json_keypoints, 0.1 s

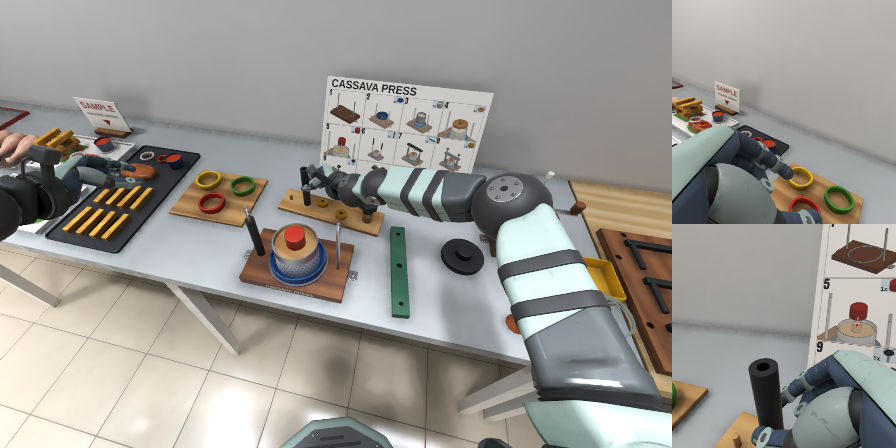R 702 18 89, 27 73 -62, 93 -36 -1, 10, tips 12 23 104, 13 55 106, 5 36 62, -9 34 56. L 551 314 270, 48 -66 -57, -81 -58 -1, 20, tips 13 -17 105, 13 -62 106, 6 -36 62, -8 -34 55. Base. Head -5 50. Camera 131 -5 606, 63 -6 -77, -9 -100 0
{"right": {"points": [669.2, -70.5, 163.4, 687.8, 23.0, 89.0, 715.9, 12.4, 88.6], "thumb": [12.4, 22.9, 104.4], "index": [12.8, 54.6, 105.6], "middle": [5.1, 36.5, 62.3], "ring": [-8.5, 33.8, 55.6]}, "left": {"points": [493.6, 393.3, 339.1, 535.0, 301.9, 270.3, 567.6, 325.2, 270.6], "thumb": [13.2, -16.6, 104.5], "index": [12.7, -62.0, 105.7], "middle": [5.6, -36.4, 61.9], "ring": [-8.3, -34.0, 55.2]}, "base": [0.0, 0.0, 0.000], "head": [-0.093, 0.877]}

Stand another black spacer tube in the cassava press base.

{"right": {"points": [669.3, -70.6, 163.3, 692.5, 21.1, 88.8, 711.2, 14.0, 88.6], "thumb": [12.4, 26.9, 104.4], "index": [12.8, 48.6, 105.6], "middle": [5.0, 36.9, 62.6], "ring": [-8.5, 33.6, 55.8]}, "left": {"points": [493.7, 393.3, 339.0, 535.0, 301.9, 270.1, 567.6, 325.2, 270.4], "thumb": [13.5, -16.8, 104.5], "index": [12.6, -61.8, 105.7], "middle": [5.6, -36.4, 61.2], "ring": [-8.3, -34.2, 54.7]}, "base": [0.0, 0.1, 0.000], "head": [-0.090, 0.876]}
